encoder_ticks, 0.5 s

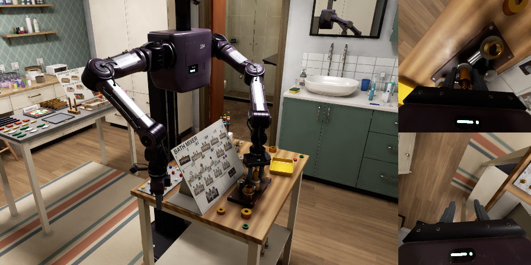R joints 81 85 -123 99 -49 -7 61, 325 -470 112, 0 0 -100, -66 75 0, 45. L joints 70 -8 -113 45 -62 -1 -72, 499 -39 75, 0 0 -100, -63 -78 0, 38. Torso joints 922. Base. Camera 1047 -1119 814, -58 71 -40, 78 63 -1
2971,3013,653,3175,1493,1968,2739,45,2843,1959,767,2565,1341,2033,1232,38,922,0,0,2048

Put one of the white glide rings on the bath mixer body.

2971,3013,653,3175,1493,1968,2739,45,2842,1959,766,2563,1342,2034,1230,51,922,0,0,2048
